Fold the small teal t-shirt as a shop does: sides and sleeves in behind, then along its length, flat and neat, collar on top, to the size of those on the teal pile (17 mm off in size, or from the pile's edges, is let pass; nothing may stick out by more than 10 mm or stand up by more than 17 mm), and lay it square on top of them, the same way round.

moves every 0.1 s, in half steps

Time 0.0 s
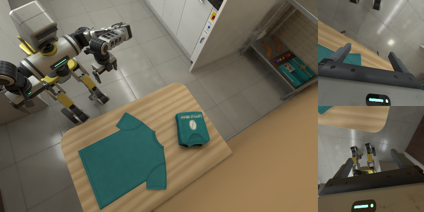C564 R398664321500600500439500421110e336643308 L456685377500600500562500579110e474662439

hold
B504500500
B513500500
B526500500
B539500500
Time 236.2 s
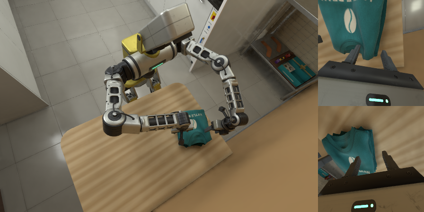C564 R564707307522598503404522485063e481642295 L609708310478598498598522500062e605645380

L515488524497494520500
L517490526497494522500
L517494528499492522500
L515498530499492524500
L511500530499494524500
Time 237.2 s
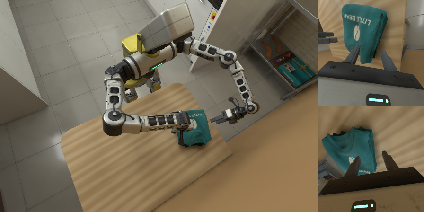C564 R564707307522598503404522485063e481642295 L616707324442580489580559510062e621652396

L496512516499494520500
L494512512499494520500
L494512508499494520500
L492512504499494518500
L492510500498494516500
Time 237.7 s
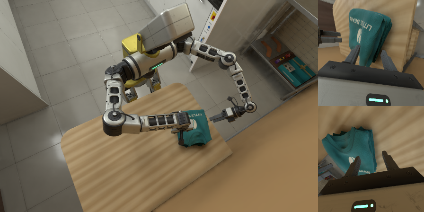C564 R564707307522598503404522485063e481642295 L614710327428568484566574513062e624659400

L490510498498496512500
L494506498498498508500
hold
hold
hold
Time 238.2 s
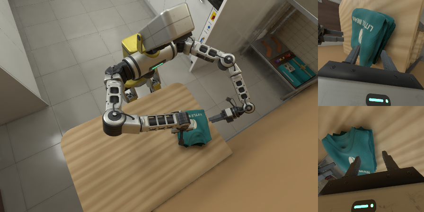C564 R564707307522598503404522485063e481642295 L613712327423561482560579514062e625661400

R500496498502508500497 L502486500498508494497
R498492498504516498500 L504472500494516490500
R498490496504520498500 L502472498492520488500
R500492496504520500500 L502478496492520486497
R500494494504522500500 L502482492492520486500
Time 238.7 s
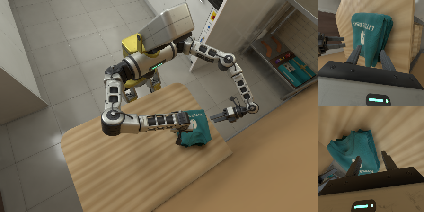C564 R564705307523597503403523499060e480641296 L613706327427567488567574501056e623658397

R500496492506522498496 L500484490492522486500
R502496492506524498500 L498488488490524484500
R504496492506524500500 L498488484490524484497
R506496490506524500500 L500488484490524484500
R506498488506526498497 L497490482490526484500
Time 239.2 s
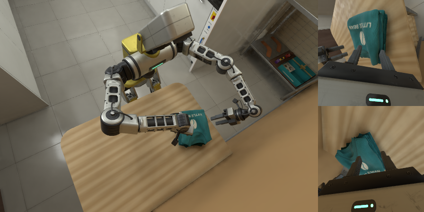C564 R565704304525597503406523525053e480641296 L613702322436577498575561475053e617655389

R506498490506526498500 L495492480490526484500
R506496490506526500500 L495494478490526484497
R508496488506528500500 L495496478489526482500
R510498488506528498496 L495496478489526482500
R510500488506528498500 L495496476489528482500
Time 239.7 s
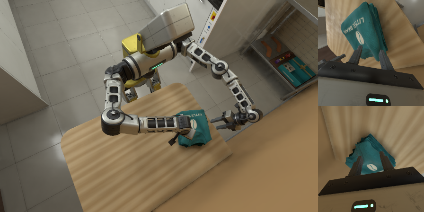C564 R567703301527596502416522550049e480641296 L612700316450586504574545450050e608655380

R510500488506528498500 L493498476489528482497
R510500488506526498500e506492504 L493498474489528482500
R510500490506526500497 L495498474487526482500
R510498488506528500500 L491500474488526484500e467504479
R512498488506528498500 L493500476487528482497e473496483
